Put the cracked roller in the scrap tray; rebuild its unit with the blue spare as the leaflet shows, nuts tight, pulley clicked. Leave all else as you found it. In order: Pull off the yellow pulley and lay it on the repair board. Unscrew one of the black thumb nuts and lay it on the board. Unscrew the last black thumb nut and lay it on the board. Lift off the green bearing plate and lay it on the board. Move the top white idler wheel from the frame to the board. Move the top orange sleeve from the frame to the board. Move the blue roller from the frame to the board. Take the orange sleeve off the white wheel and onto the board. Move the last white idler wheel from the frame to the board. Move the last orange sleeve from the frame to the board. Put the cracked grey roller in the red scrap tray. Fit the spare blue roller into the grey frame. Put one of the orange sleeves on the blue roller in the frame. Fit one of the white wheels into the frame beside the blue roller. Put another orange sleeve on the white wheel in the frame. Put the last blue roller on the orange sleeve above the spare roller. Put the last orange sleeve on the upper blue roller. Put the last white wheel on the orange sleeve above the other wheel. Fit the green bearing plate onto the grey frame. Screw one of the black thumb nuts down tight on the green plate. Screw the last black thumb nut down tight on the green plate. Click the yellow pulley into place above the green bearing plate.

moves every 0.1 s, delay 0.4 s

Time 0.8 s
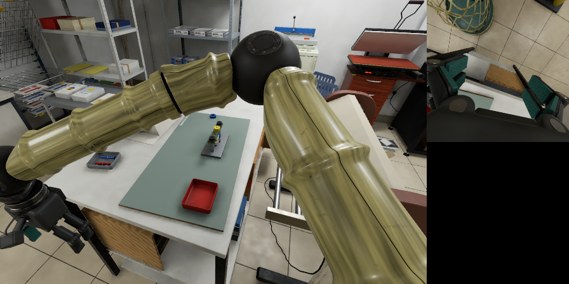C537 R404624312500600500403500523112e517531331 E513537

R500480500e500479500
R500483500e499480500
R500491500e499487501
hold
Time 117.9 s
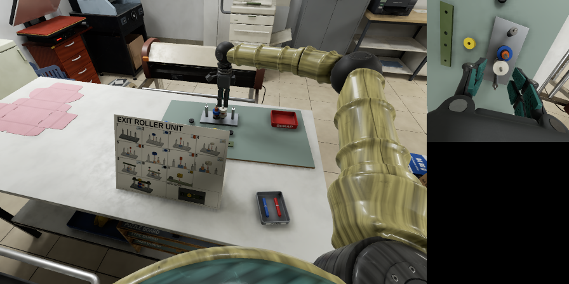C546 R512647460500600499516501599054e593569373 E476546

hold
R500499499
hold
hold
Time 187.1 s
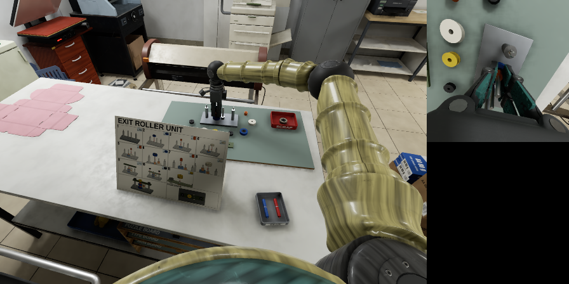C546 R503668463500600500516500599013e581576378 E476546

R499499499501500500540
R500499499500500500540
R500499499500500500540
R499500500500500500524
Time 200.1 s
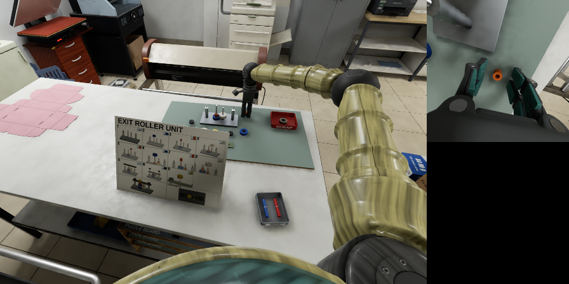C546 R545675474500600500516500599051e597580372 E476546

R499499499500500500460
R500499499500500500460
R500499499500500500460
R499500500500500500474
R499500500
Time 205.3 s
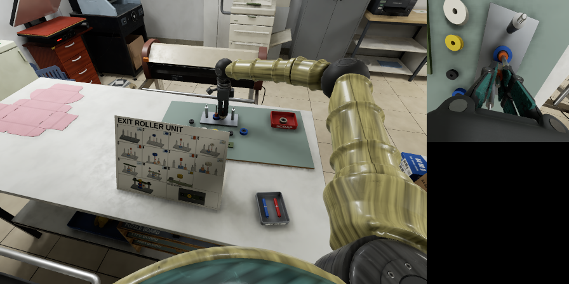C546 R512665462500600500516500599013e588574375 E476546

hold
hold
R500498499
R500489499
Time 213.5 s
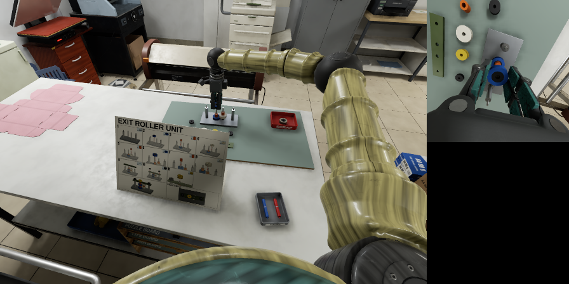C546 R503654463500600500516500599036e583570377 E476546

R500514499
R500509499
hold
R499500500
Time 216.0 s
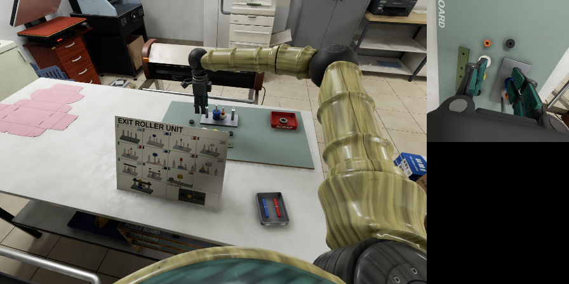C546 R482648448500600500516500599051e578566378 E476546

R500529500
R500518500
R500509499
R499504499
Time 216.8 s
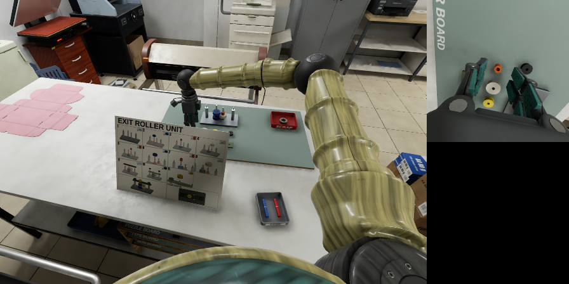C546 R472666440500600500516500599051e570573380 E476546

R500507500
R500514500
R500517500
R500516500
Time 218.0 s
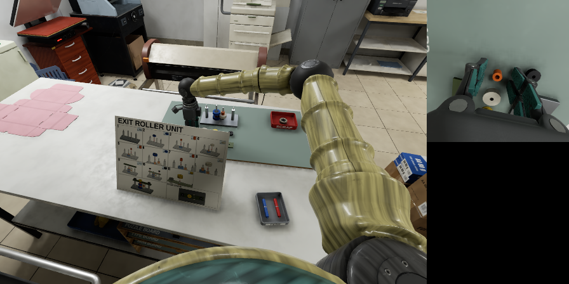C546 R472675440500600500516500599051e569577381 E476546

R499500499500500500460
R499499499500500500472
hold
hold
R500497500
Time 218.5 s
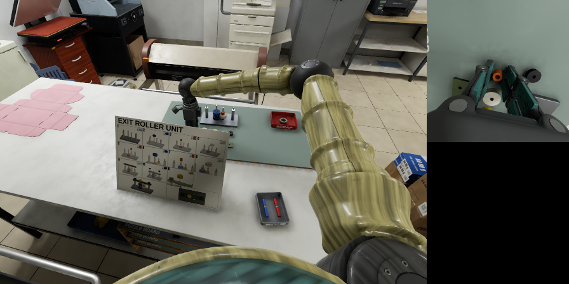C546 R472675440500600500516500599015e569577381 E476546

R500491500
R500484500
R500479499
R500472500
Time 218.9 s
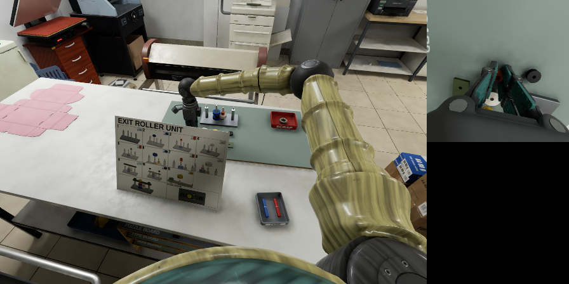C546 R472675440500600500516500599013e569577381 E476546

R502464502
R508460506
R515460512e513485496
R523467518e515492496
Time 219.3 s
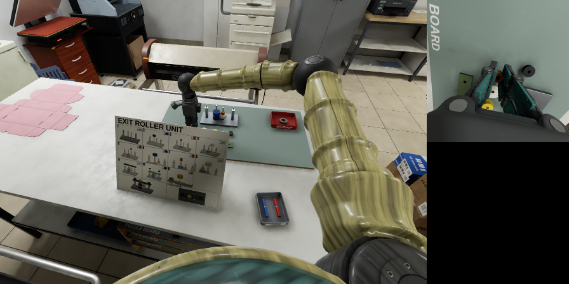C546 R472668440500600500516500599013e570574380 E476546

R531478523
R536488527
R537494528
R536498528
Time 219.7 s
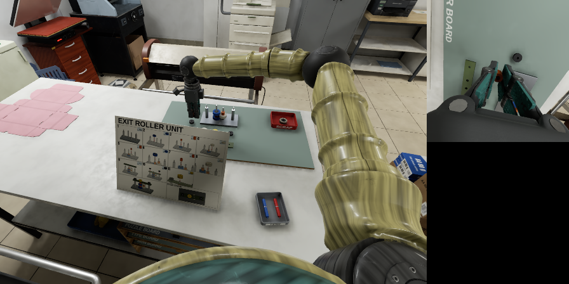C546 R477651444500600500516500599013e574567379 E476546

R533500526
R526502520
R516506512
R507507505
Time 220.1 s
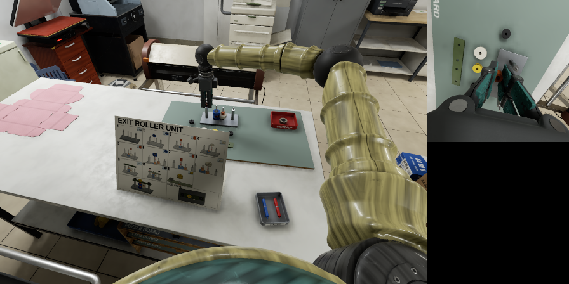C546 R493646455500600499516501599013e581566377 E476546

R502505501
R499503499
hold
hold
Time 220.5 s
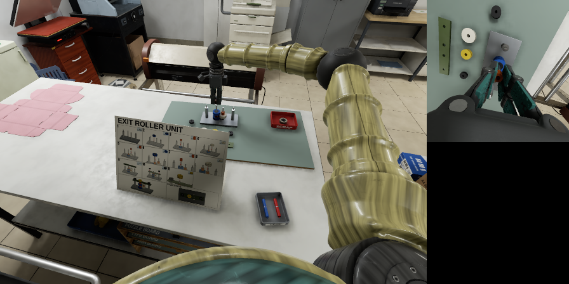C546 R503648463500600500516500599013e583567376 E476546

R500500500
hold
hold
hold
R499502499
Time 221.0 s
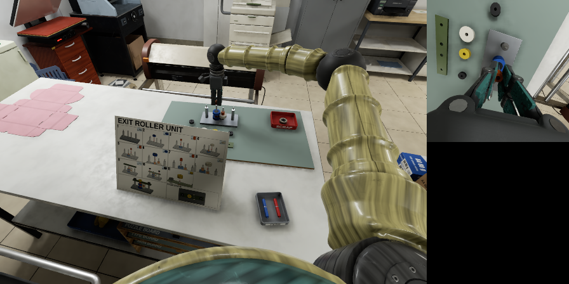C546 R503649463500600500516500599013e583568376 E476546

R498504499
R499505499
R499505499
R500505499
R499505499
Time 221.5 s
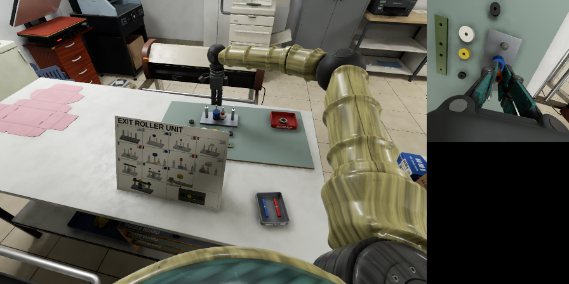C546 R503650463500600500516500599013e583568377 E476546

R499503499
hold
hold
R500507499
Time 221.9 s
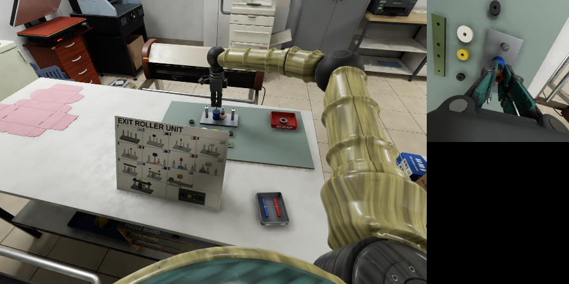C546 R503652463500600500516500599013e583569377 E476546

R500514499
R499515499
R499513499
R500509499
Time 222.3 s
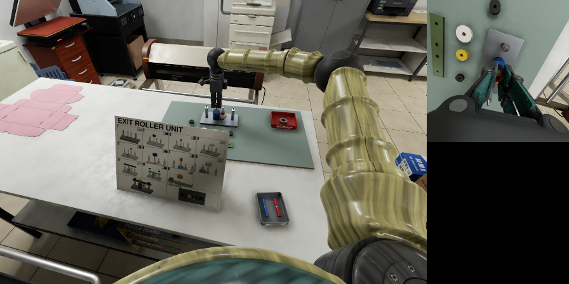C546 R503654463500600500516500599013e583570377 E476546

R500506499
hold
hold
R499500499500500500540
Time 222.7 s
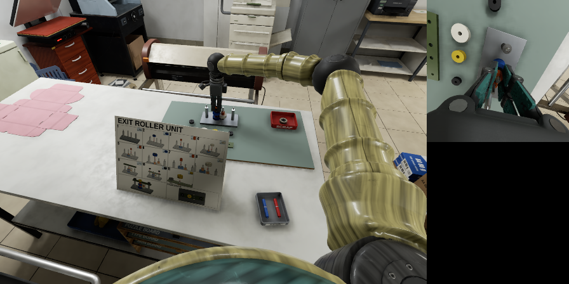C546 R503660463500600500516500599013e582572377 E476546

R499500499500500500540
R500500500500500500536
R500499500
R499498499
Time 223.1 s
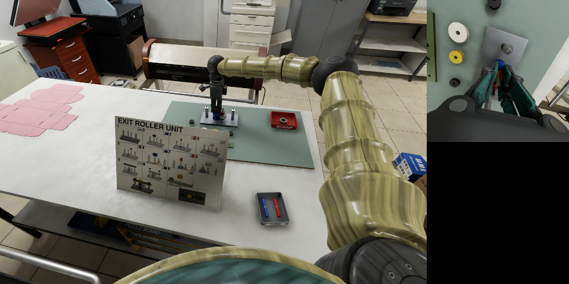C546 R503661463500600500516500599013e582573377 E476546

R499491499
R500483500
R500475500
R498472496
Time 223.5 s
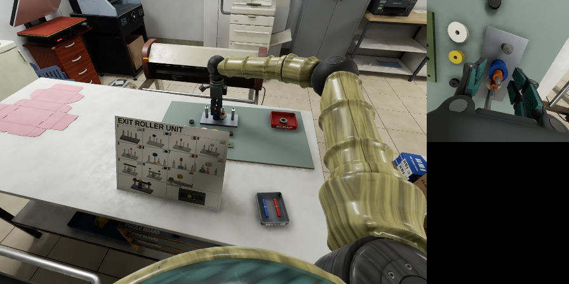C546 R503662463500600500516500599055e582573377 E476546

R490477484
R481486472e507493497
R475494462e507496497
R473499459e503497499
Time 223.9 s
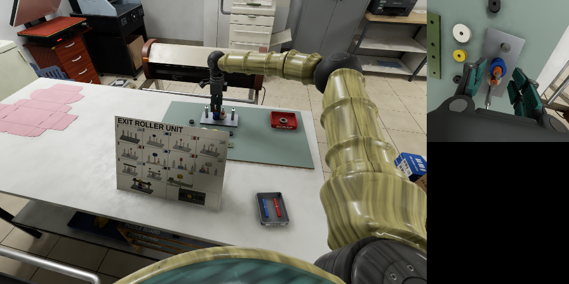C546 R503655463500600500516500599055e583570377 E476546

R474508460
R478518465
R487530479
R495537493
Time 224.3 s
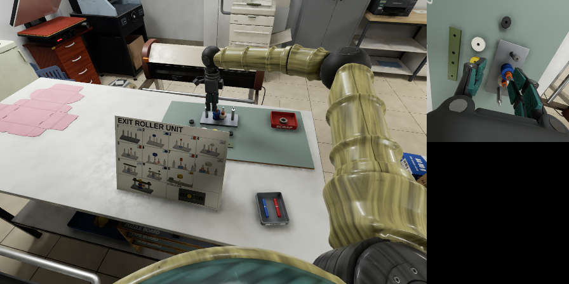C546 R496648452500600501516499599055e586566376 E476546

R499531499
R500520500
R500509499
R499504498
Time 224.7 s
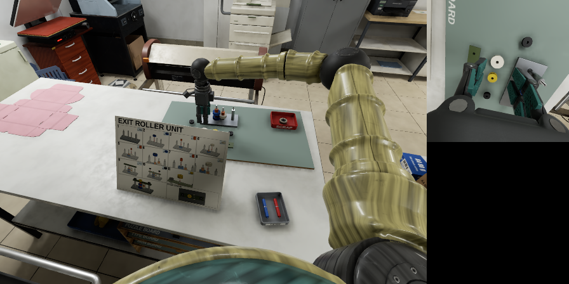C546 R487656439500600501516499599055e585568376 E476546

R499501499
R500501500
hold
hold
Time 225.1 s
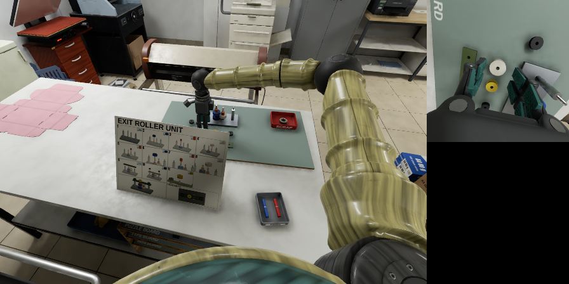C546 R487666438500600500516500599055e583572377 E476546

R499506500
R498514500
R498518500
R499516500
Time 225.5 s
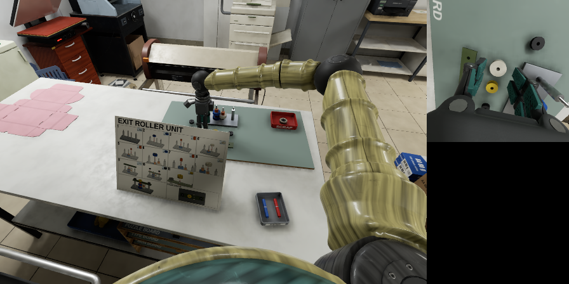C546 R487667438500600500516500599055e583572377 E476546

R500512500
R500508500
R500504500
hold
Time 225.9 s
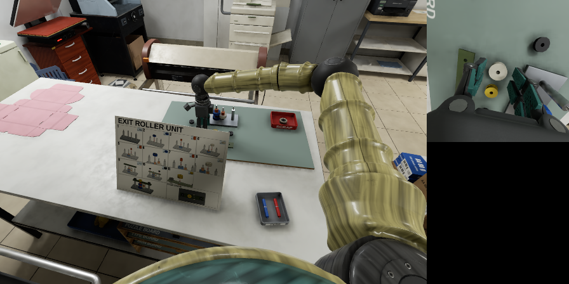C546 R486672439500600500516500599055e582574377 E476546

hold
hold
R499499499500500500460
R499499499500500500460
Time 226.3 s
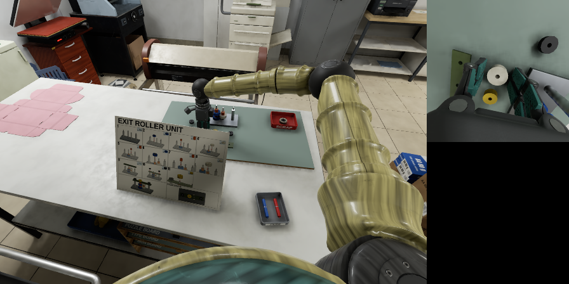C546 R487676439500600500516500599055e581576378 E476546

R499500499500500500460
R500500500500500500463
hold
hold
R500496499
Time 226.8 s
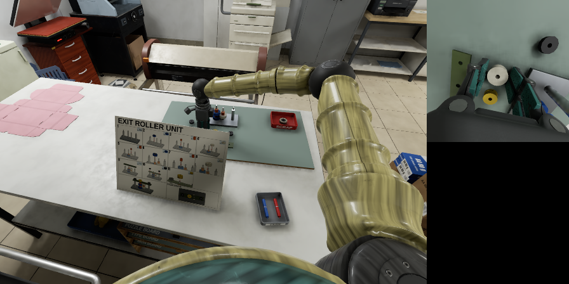C546 R486676439500600500516500599037e581576378 E476546

R500491499
R499484500e503495499
R499479500e503493499
R501471500e506490498
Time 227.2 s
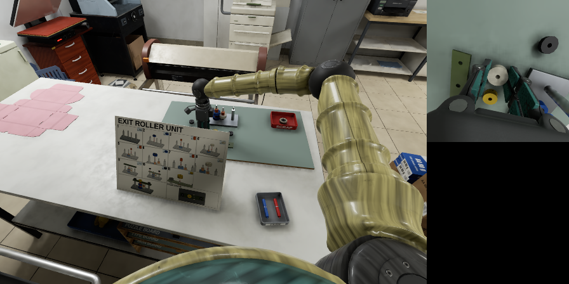C546 R487676439500600500516500599036e581576378 E476546

R503461502
R509455508
R516456516
R525466525
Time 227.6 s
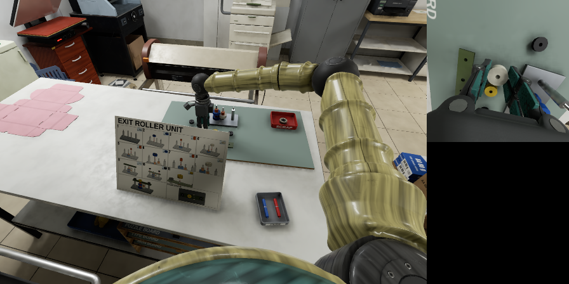C546 R487668439500600500516500599036e583574377 E476546

R533481531
R537493535
R538499535
R530505528
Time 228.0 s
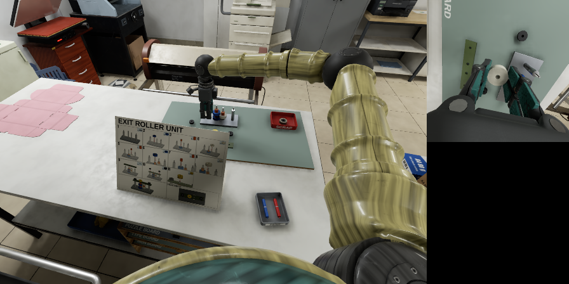C546 R492650444500600500516500599036e587567376 E476546

R517512516
R507514506e500510501
R501509501
R500504500
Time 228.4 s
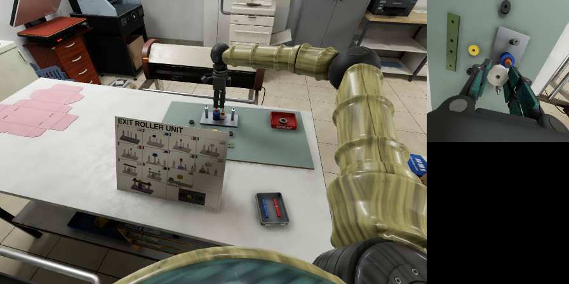C546 R508647458499600499516501599036e590566374 E476546

hold
hold
R499500499
hold
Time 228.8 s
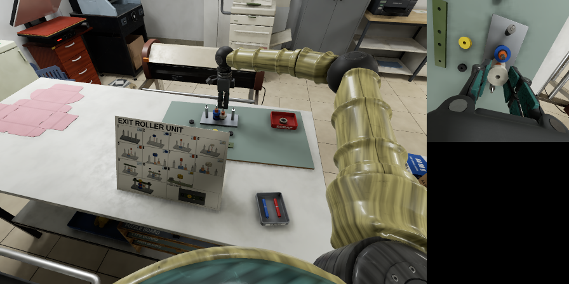C546 R512652461500600500516500599036e591569374 E476546

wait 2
R499502499
R499504500
R499505500
R499504500
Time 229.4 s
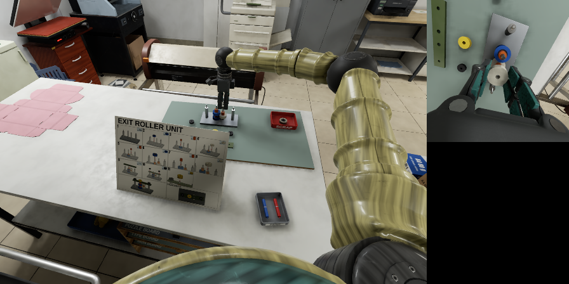C546 R512652462500600500516500599036e590569374 E476546

R500505499
R500505499
R499503499
hold
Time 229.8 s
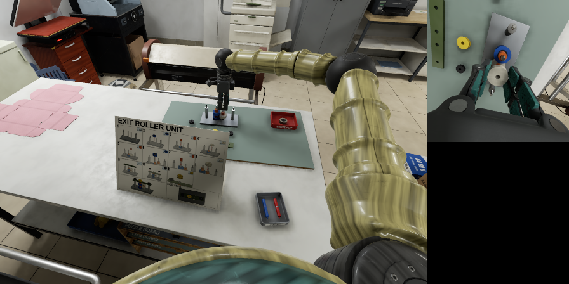C546 R511654462500600500516500599036e590570374 E476546

hold
hold
R500505499
R500511499
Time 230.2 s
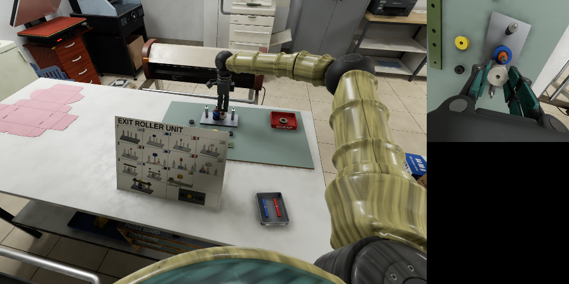C546 R511656462500600500516500599036e590571374 E476546

R499512499
R499508499
hold
hold
R499500499500500500515
